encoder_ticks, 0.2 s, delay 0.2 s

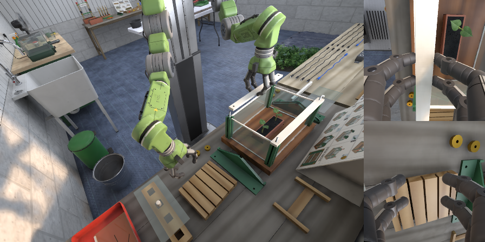R joints 40 3 37 49 149 125 7, 428 -418 111, 0 29 -96, -2 96 29, 49, tips 18 -33 147, 18 32 147, -18 32 146, -18 -32 147. L joints -29 -12 53 71 58 -145 -94, 433 1 224, 1 0 -100, 100 -2 1, 18, tips 18 17 146, 18 -17 146, -18 -17 146, -18 17 146. Torso joints 835. Base. Camera 751 -569 661, -64 36 -68, 61 77 -17
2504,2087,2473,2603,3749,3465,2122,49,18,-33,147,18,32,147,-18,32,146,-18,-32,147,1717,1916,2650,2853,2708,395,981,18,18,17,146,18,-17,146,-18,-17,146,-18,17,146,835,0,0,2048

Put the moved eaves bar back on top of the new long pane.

2504,2086,2474,2604,3749,3465,2122,49,18,-32,147,18,32,147,-18,32,147,-18,-32,147,1705,1886,2646,2874,2699,409,982,3,18,-6,136,18,15,129,-18,14,130,-18,-14,130,835,0,0,2048
